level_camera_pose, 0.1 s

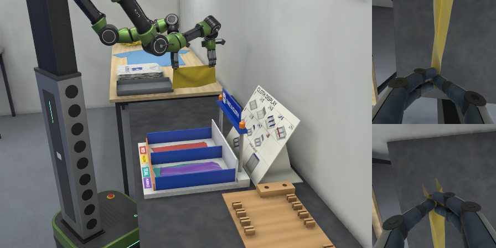R 131 531 2004, 8 100 0, 17 -1 -98, 0, tips 0 -7 145, 12 6 147, -12 7 147. L -68 532 1969, 0 100 2, 18 2 -98, 0, tips 0 6 144, 12 -4 147, -12 -7 144. Base. Camera 795, -1 41 91, 100 2 0
R533633751508600500517499402000t500500500i500500500m500500500 L483633742500600502518502402000t500500500i500500500m500500500 B500500500

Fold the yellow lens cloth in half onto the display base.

R523635745510599501519499402000t500513494i500488494m500490495 L474635735500600502520502402000t500491495i500512495m500501499
